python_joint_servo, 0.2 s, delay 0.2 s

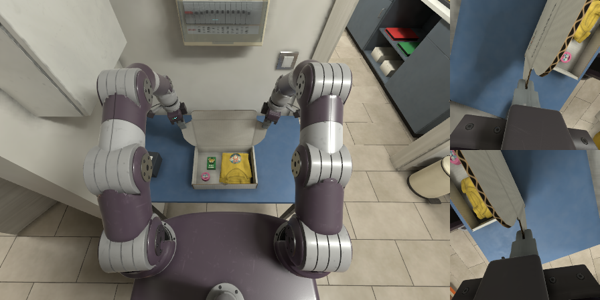R joints 3 57 -10 89 12 42 -88, 557 -180 248, 4 14 -99, 97 -23 1, 2. L joints 3 44 17 73 11 44 -88, 554 187 249, 4 -14 -99, -97 -23 0, 2. Torso joints 831. Base. Head 0 58. Camera 13 0 912, 53 0 -85, 0 -100 0
right.servo_j([0.044, 0.994, -0.171, 1.561, 0.207, 0.729, -1.531])
right.gripper.move(0.002)
left.servo_j([0.059, 0.765, 0.297, 1.283, 0.200, 0.776, -1.539])
left.gripper.move(0.002)
torso.move(0.831)
base.move(0.000, 0.000, 0.000)
head.move(0.000, 1.012)

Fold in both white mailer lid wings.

right.servo_j([0.031, 0.938, -0.144, 1.645, 0.215, 0.637, -1.274])
right.gripper.move(0.000)
left.servo_j([0.047, 0.703, 0.330, 1.362, 0.201, 0.692, -1.277])
left.gripper.move(0.000)
